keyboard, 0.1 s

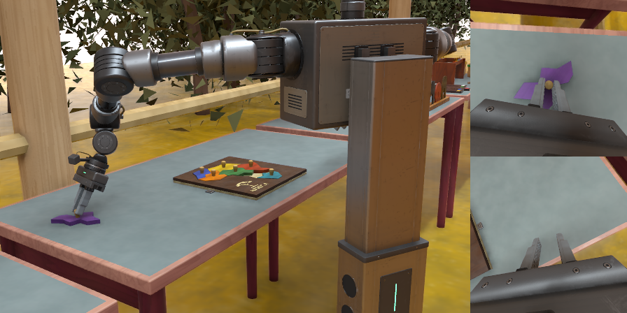R 406 421 1988, -33 85 42, 78 -1 62, 32. L -466 523 1391, -38 86 -34, -66 0 75, 16. Base. Camera 558, -1 26 97, 100 2 0

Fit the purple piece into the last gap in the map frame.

L> r4 x16
